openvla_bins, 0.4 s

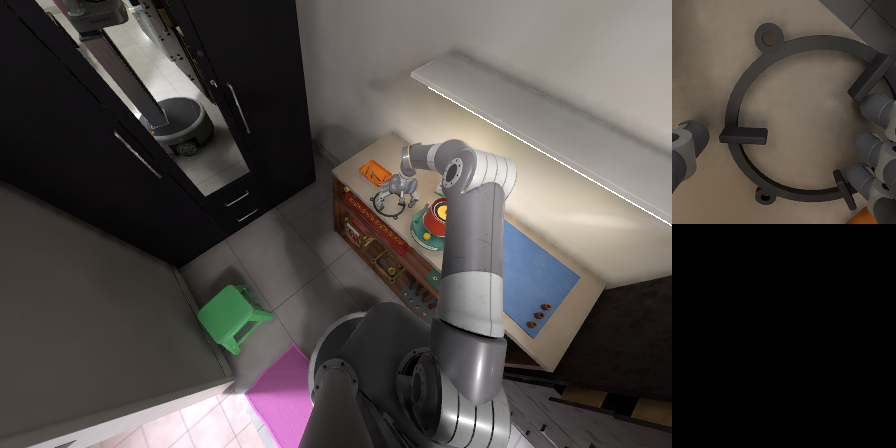R 279 -106 1055, 0 48 88, -96 -23 13, 110, tips 0 -69 177, 30 64 178, 0 64 178, -30 65 178. Base. Camera 907, 0 -48 -88

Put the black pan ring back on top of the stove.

128 130 132 128 128 128 177 128 128 127 128 131 128 128 132 128 128 131 128 128 128 128
